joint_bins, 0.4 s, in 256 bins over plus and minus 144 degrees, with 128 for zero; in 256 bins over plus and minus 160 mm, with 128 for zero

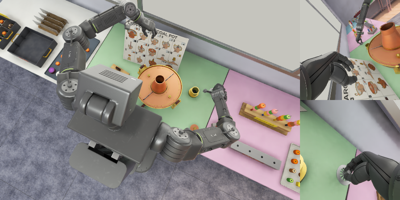R joints 39 48 -72 65 31 -27 53, 555 -369 65, 0 -1 -100, 99 -12 0, 4, tips 13 29 104, 20 46 105, 6 46 105, -8 34 51, -18 33 45. L joints 69 39 -70 75 105 -63 -53, 589 135 333, 2 -9 -100, -21 97 -9, 21, tips 13 -23 105, 20 -56 106, 5 -56 105, -9 -34 55, -18 -33 50. Torso joints 902. Base. Camera 24 -140 1228, 24 12 -96, 43 -90 0

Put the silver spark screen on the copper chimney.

136 138 123 145 143 126 110 0 128 128 128 128 128 128 128 128 128 128 129 126 128 128 127 128 128 128 128 128 128 128 66 128 128 128 128 128 128 128 128 128 128 128 128 128 128 128 128 128 128 128
